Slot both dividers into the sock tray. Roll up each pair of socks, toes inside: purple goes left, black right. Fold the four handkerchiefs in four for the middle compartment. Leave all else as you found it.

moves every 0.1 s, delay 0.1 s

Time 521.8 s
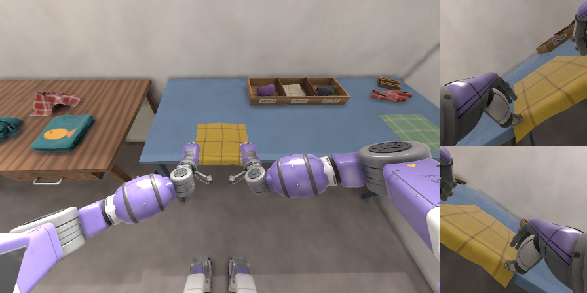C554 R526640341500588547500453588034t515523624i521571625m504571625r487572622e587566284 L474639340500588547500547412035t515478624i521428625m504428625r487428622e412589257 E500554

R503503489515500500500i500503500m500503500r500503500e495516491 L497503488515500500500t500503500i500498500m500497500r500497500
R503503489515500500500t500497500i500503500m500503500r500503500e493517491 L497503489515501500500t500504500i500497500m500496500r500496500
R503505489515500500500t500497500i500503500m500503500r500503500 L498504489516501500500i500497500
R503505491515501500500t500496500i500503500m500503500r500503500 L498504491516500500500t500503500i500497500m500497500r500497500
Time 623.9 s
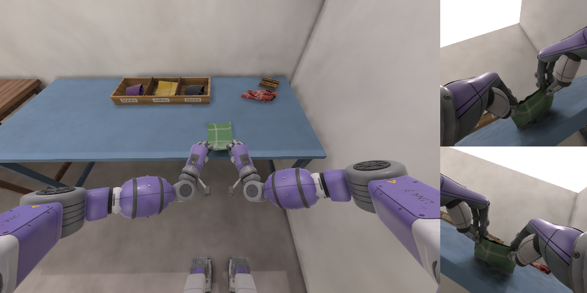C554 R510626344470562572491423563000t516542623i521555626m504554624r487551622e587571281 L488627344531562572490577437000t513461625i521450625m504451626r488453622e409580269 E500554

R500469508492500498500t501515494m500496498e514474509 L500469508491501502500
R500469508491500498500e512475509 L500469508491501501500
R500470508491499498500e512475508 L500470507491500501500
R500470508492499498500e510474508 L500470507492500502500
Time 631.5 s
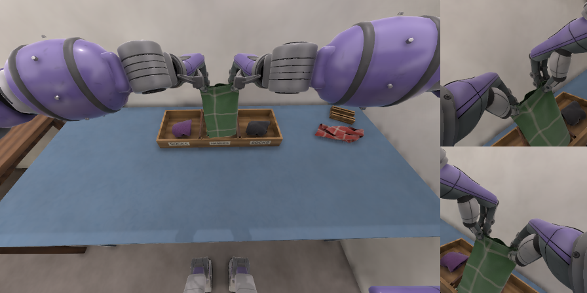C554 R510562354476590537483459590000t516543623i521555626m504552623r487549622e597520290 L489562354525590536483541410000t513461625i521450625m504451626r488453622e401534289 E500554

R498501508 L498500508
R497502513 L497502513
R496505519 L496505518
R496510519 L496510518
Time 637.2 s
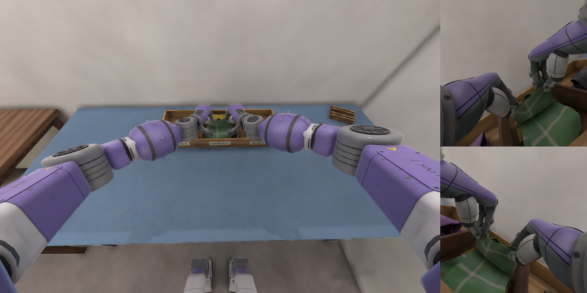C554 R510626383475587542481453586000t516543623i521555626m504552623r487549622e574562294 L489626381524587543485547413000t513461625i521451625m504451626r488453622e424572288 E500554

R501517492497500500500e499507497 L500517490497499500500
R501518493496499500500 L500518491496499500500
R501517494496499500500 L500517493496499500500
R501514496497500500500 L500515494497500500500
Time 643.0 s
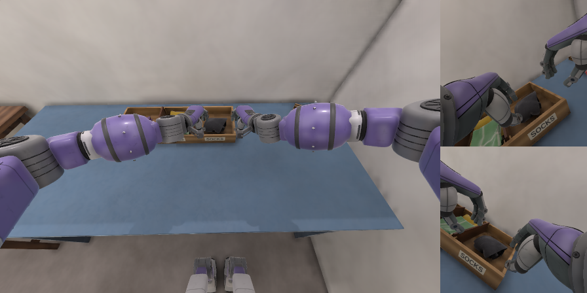C554 R516611363476591533483462591031t515524625i521570625m504569625r487570622e591545292 L483612363524591533483537409031t515476624i521430626m504430625r487430622e406559285 E500554

B497465500
B497466500
B497468501
R501500500 B497471501
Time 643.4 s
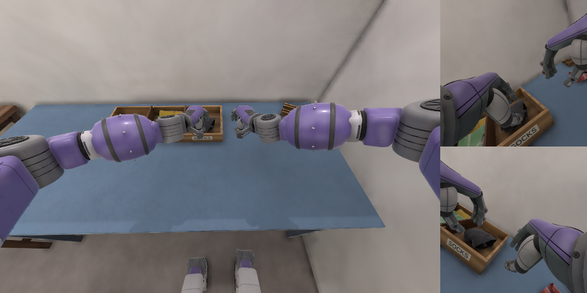C554 R516611363476591533483462591031t515524625i521570625m504569625r487570622e591545292 L483612363524591533483537409031t515476624i521430626m504430625r487430622e405559285 E500554

B497473500
B497475500
B498478500
B498481500
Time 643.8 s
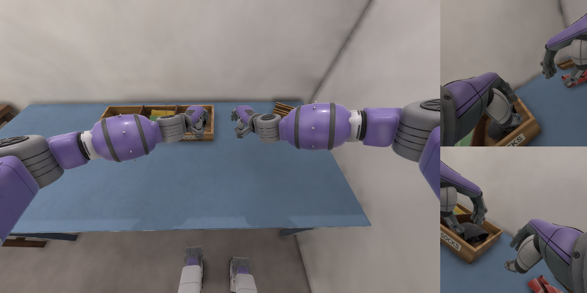C554 R516612363476591533483462591031t515524625i521570625m504569625r487570622e591545292 L483612363524591533483537409031t515476624i521430626m504430625r487430622e405559285 E500554

B498484500
B499488500
B499492500
B499495500
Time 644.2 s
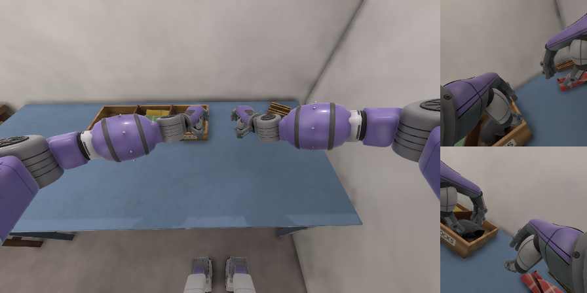C554 R516612363476591533483462591031t515524625i521570625m504569625r487570622e591545292 L483612363524591533483537409031t515476624i521430626m504430625r487430622e405559285 E500554

hold
hold
hold
R504503505499502499500t500501500r500499500
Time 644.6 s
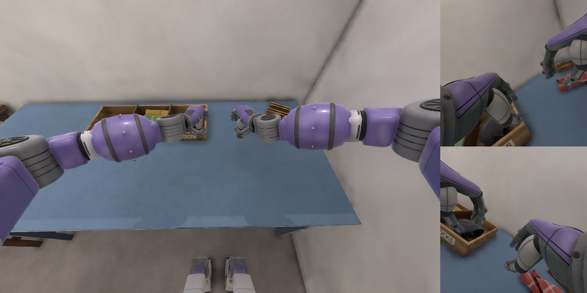C554 R516612363476591533483462591031t515524625i521570625m504569625r487570622e591545292 L483612363524591533483537409031t515476624i521430626m504430625r487430622e406559285 E500554

R509507510497505498500t500502500i500498500m500498500r500498500
R514511514495508497500t501506499
R517514518494510497500t500503500i500498500m500498500r500498500
R518514519494511496500t500504499i500498499r500498500
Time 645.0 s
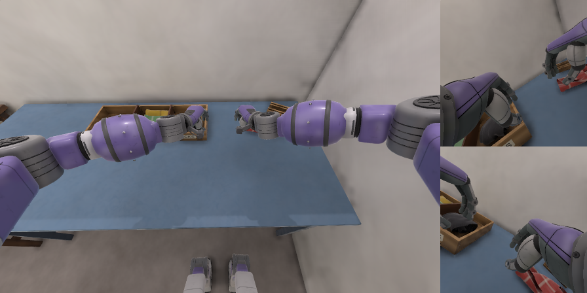C554 R522616369483594529492469595025t515528624i521568625m504568625r487568622e588544294 L483612363524591533483537409031t515476624i521430626m504430625r487430622e406559285 E500554

R519514519494511496500t501508498i500495499m500497499r500497500
R519514519494511496500t500501500i500499500m500499500e484498510
R518515519494511496500t500504499i500498500m500498499r500497500e482499510
R518514520494511496500t499497501i500500501m500498500e480501509
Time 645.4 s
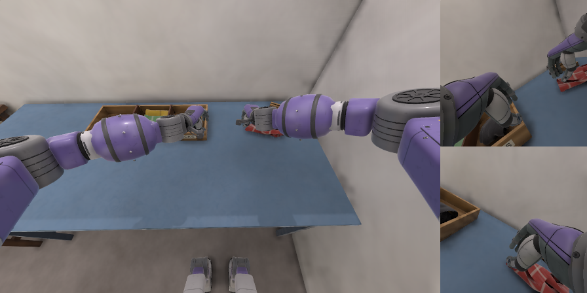C554 R530623377492597522507478597018t515532623i521565625m504566625r487565622e581544298 L483611363524591533483537409031t515476624i521430626m504430625r487430622e406559285 E500554

R519514520494511496500t500499500m500499500r500497500
R518514519495510496500t501505499i500497499m500498500
R518516518494510496500t500502501i500496500m500496501r500497500
R517519517494509497500t500501500i500498500m500499500
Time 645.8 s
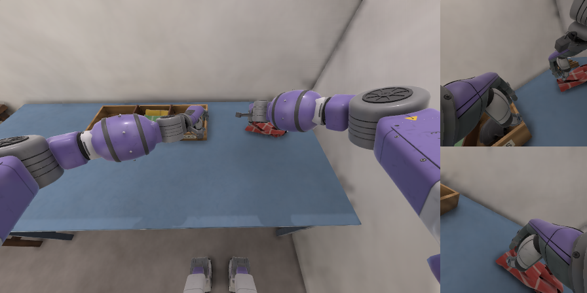C554 R538628384500599515519485597014t516534623i521563625m504564625r487562622e574546301 L483612363524591533483537409031t515476624i521430626m504430625r487430622e406559285 E500554

R515523514494508499500t500505498i500495499m500498499r500498500
R512524510494507500500t500501500i500497500m500497500
R509524507495505501500t500503500i500498500m500498500r500499500
R504519504t501509498i500496499m501497499
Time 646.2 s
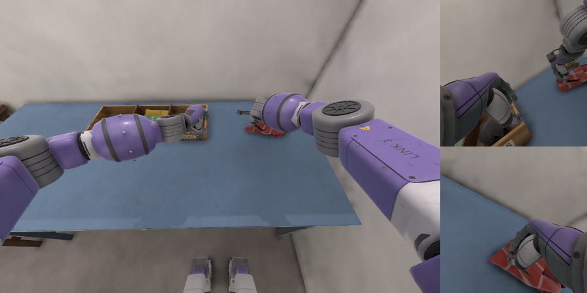C554 R544640389501600504531496595008t515536623i521559625m504560625r487560622e557556301 L483612363524591533483537409031t515476624i521430626m504430625r487430622e406559285 E500554

R502514502500501500500t500497501i500501500m501500500
R501507501t500502499i500497499m500498499r500494500
Rt500507497i500494498m500496499
R501501500500500500500t501513495i499492497
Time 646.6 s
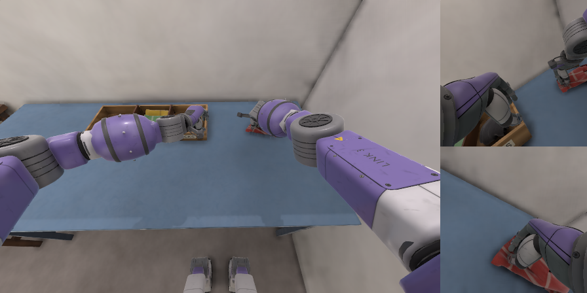C554 R545643390501600504532496595000t516541622i521555624m504557624r487555622e551560300 L483612363524591533483537409031t515476624i521430626m504430625r487430622e406559285 E500554

R500501500m500497499
Rt501505498i500496499m500499500
Rt501503499i500497499
Rt501500501i500498500m500501501r500499500
Rt500498501i500499500
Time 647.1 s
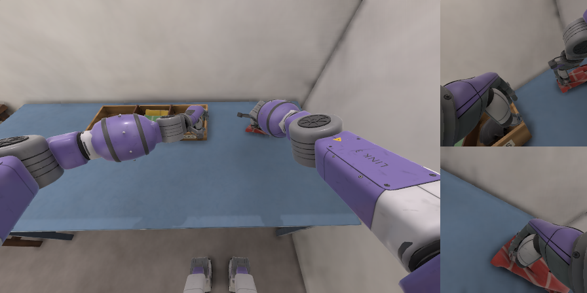C554 R545644390501600503531496595000t515543622i521554624m504555624r487553622e550561300 L483612363524591533483537409031t515476624i521430626m504430625r487430622e406559285 E500554

R500501500t500497502i500500501r500498500
R500502500t500497501
R500503500t500497501
R500502500m500500501r500499500
R500502500t500498501
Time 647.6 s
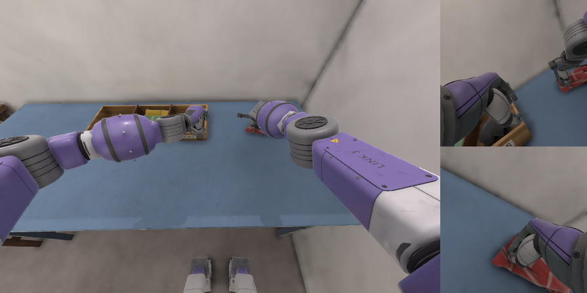C554 R545645390501600503531496595000t515540623i521554625m504556624r487552622e548562299 L483612363524591533483537409031t515476624i521430626m504430625r487430622e406559285 E500554

R499502498500497500500t500498501i500501500
R498503493500494500500
R498503488500491500500r500499500
R496503484499488500500
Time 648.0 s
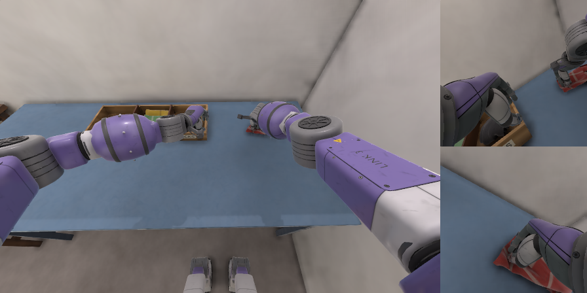C554 R544645388501600504526496597000t515540623i521555625m504556625r487551622e557559300 L483612363524591533483538409031t515476624i521430626m504430625r487430622e406559285 E500554

R495503482499487500500
R495503482499486500500
R495503482499486500500
R495503482499487500500
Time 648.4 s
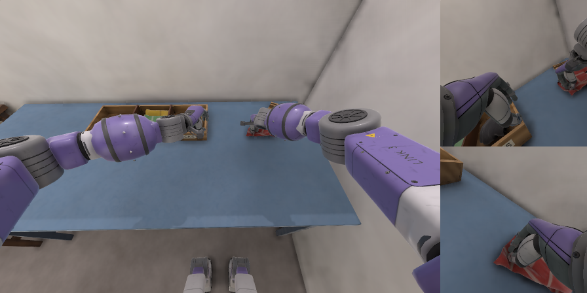C554 R542645382501600504509496600000t515541623i521555625m504556625r487550622e567556299 L483612363524591533483537409031t515476624i521430626m504430625r487430622e406559285 E500554

R494503483499487501500
R495503485499486501500
R495503486499486500500
R495503487499486500500
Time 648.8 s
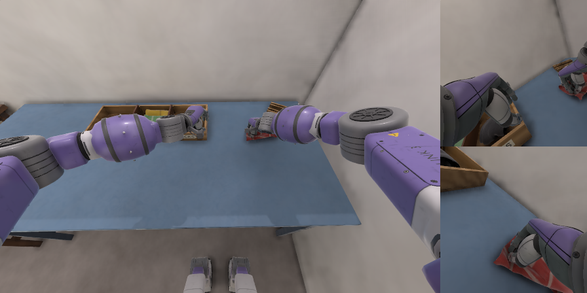C554 R540645375500600503486497599000t515540623i521555625m504555625r487550622e576554297 L483612363524591533483537409031t515476624i521430626m504430625r487430622e406559285 E500554

R495503487499486500500
R496502487499487500500t500497501
R495502487499487500500
R495503488500486500500
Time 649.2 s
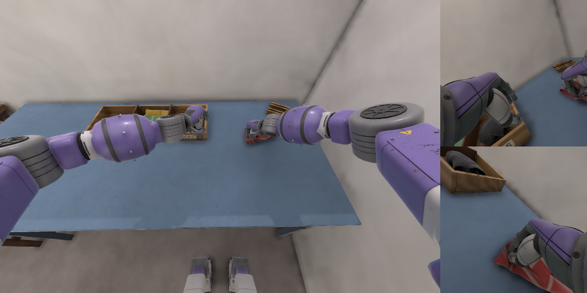C554 R538645370500600502467498594000t515540623i521555625m504555625r487550622e578551297 L483612363524591533483537409031t515476624i521430626m504430625r487430622e406559285 E500554

R495503488500486500500
R495502487499486500500
R495502488499486500500
R495502489499487500500
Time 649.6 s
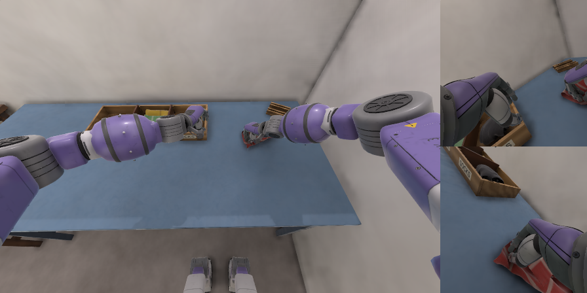C554 R535645365499600502448498585000t514540623i521555625m504555625r487550622e576544300 L483612363524591533483537409031t515476624i521430626m504430625r487430622e406559285 E500554

R496502489500487500500
R496502489500486500500
R496502489499486500500
R496503490499487500500
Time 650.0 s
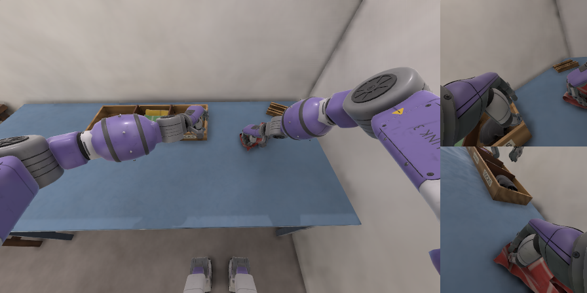C554 R534645362499600503434497575001t514540623i521555625m504555625r487550622e573540302 L483612363524591533483537409031t515476624i521430626m504430625r487430622e406559285 E500554

R496502490499486499500
R495502489499486499500
R496503490499487500500
R496503490499487500500
